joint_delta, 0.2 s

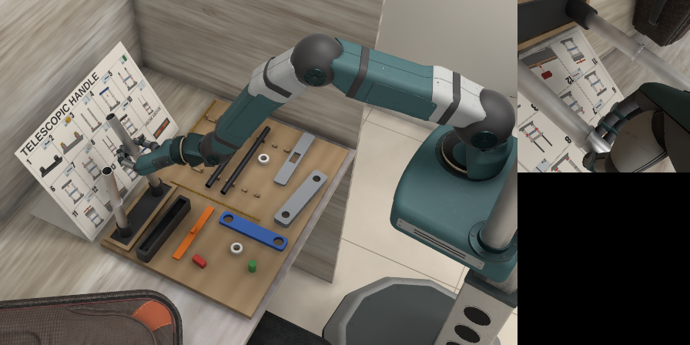R joints -24 67 85 -44 -91, 755 278 199, 94 -23 -23, 19 96 -19, 18, tips 15 28 124, 21 61 125, 4 62 126. Torso joints 745. Base. Camera -82 989 1456, 34 -51 -79, -83 -56 1

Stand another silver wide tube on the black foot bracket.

R500501504490499485t501515496i500491497m500494498 B500500500
